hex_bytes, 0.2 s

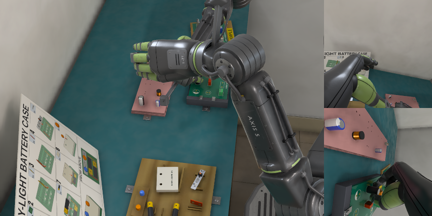R 61 971 1100, 59 72 37, -56 3 83, 7, tips 15 30 125, 16 58 126, 6 45 64, -10 42 57, -22 41 52. L -19 560 726, -6 55 83, 100 -1 8, 96, tips 15 12 123, 21 -106 124, 4 -106 125, -13 -107 122, -28 -104 102. Base. Camera 1022, -4 71 70, 100 5 0

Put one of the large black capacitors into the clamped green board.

7FB8047F6800800800FFF7F87A080D7F2858818800800800800800800800800800800800800800800800000800800800800800800800800800800800800800800800800800800
